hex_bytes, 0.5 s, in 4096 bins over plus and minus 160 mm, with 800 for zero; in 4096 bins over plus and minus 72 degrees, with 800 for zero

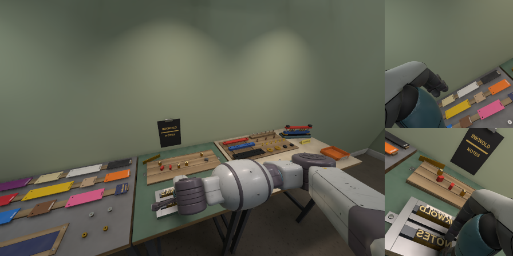R -53 554 348, -3 100 5, -16 -5 99, 2, tips 21 42 154, 24 76 156, 9 54 86. L -507 118 182, 0 100 0, 35 0 -94, 119, tips 22 14 152, 30 -130 154, 6 -130 154. Camera 596, 0 48 88, 100 0 0

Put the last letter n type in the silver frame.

8138037FD800800800FFF7ED7C78047F182980C800800800800800800800800800000800800800800800800800800800
